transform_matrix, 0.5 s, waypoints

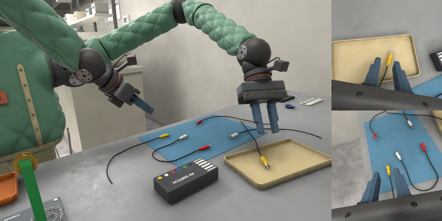R 526 310 937, 13 71 -69, 98 -18 0, 28. L 823 469 908, 44 -33 -84, -60 -80 0, 26. Camera 1056 -42 1135, -74 59 -31, 64 77 -5
right matrix: 0.127 0.983 0.132 0.526 0.676 -0.183 0.714 0.310 0.726 -0.001 -0.687 0.937; gripper: 0.028
left matrix: 0.666 -0.605 0.437 0.823 -0.505 -0.797 -0.332 0.469 0.549 0.000 -0.836 0.908; gripper: 0.026

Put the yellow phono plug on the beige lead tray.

right matrix: 0.128 0.983 0.132 0.527 0.676 -0.183 0.714 0.310 0.726 -0.002 -0.688 0.936
left matrix: 0.666 -0.605 0.437 0.812 -0.504 -0.796 -0.334 0.478 0.550 0.002 -0.835 0.938
